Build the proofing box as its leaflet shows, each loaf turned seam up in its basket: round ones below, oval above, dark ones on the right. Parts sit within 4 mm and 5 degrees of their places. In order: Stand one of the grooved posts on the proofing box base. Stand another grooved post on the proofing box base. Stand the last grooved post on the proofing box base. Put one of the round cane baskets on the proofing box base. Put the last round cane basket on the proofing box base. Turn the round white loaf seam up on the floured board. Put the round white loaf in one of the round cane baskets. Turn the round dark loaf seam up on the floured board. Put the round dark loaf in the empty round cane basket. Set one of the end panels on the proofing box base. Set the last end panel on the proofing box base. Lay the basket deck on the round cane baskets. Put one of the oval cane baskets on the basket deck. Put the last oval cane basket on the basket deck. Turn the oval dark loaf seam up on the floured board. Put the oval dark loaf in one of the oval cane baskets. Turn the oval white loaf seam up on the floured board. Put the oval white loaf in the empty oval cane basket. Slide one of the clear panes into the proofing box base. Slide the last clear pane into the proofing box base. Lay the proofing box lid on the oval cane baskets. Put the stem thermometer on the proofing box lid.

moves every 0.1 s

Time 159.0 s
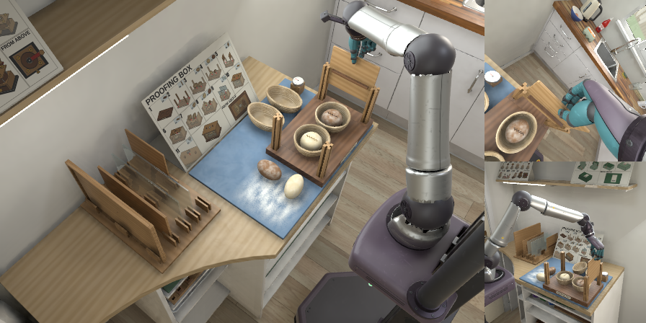C555 R589746528504598482550514585000t517541624i521556622m504554620r490540566l478539559e597657432

R500543498
R501542498
R501538498
R500533499
R500526499
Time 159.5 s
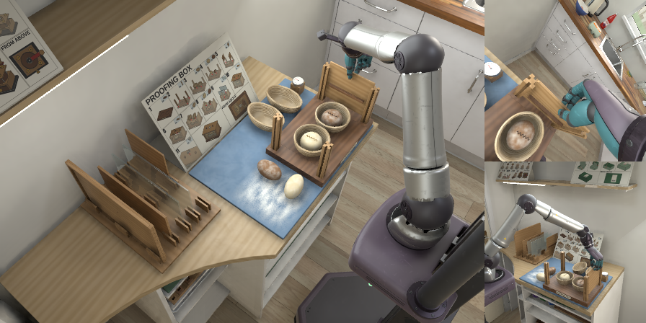C555 R589763527503598482550514585000t517541624i521556623m504554620r490540566l478539559e595662437

R500519499
R501511499
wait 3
Rt501513495i500493497m500496498
Rt500504498i500498499m500499499
Rt500499500i500501500m500501500
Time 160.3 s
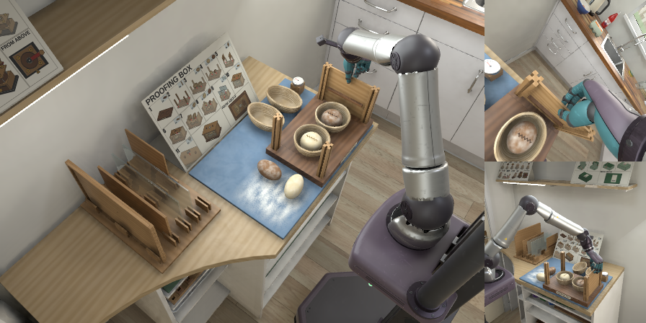C555 R589767528504598482550514585001t517540624i521557623m504554620r490540566l478539559e593663439

R500498498t500497500i500503500m500503500
R500490498t500496500i500505500m500505500
R500480499
R501474499t499493500i500503501m500502501
R501475499t499493500i501501502m501503503
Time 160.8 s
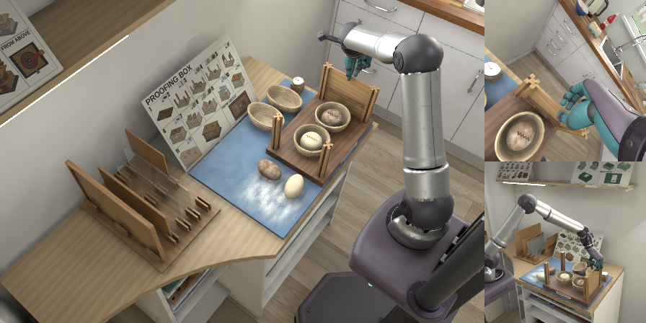C555 R589762527503598482550514585011t517535624i521562623m504559621r490540566l478539559e594662437

R501483499i502502502m502504504
R500490499m502504503
Rt499498501i502502501m501503502
Rm501502501
hold
Ri500501500m500501500
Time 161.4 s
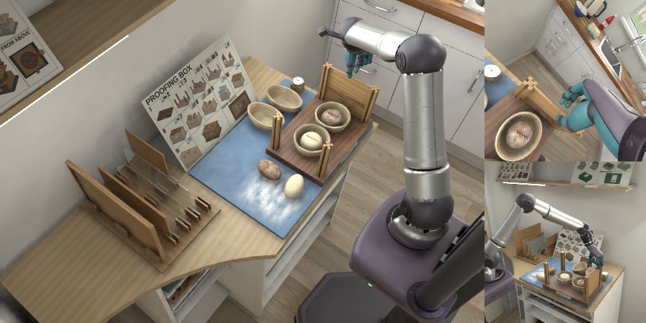C555 R589758527504598482550514585022t515528625i524565625m506565625r490540566l478539559e595660436

Rm500501500
hold
R498495496501497500500
R492487490503493499500e504490487
R483476482505487498500
R475464474508481497500
R467457468509475496500
